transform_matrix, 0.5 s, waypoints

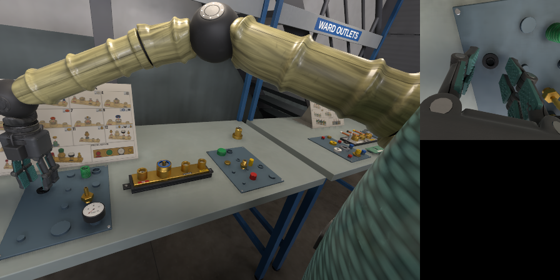R 785 327 929, 0 1 -100, -57 -82 0, 46. Camera 181 255 1334, 66 -60 -45, -61 -78 14
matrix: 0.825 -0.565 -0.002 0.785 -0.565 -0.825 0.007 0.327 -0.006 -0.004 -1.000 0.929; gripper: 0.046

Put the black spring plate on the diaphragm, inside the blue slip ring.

matrix: 0.825 -0.565 -0.001 0.786 -0.565 -0.825 0.007 0.327 -0.005 -0.005 -1.000 0.910; gripper: 0.031
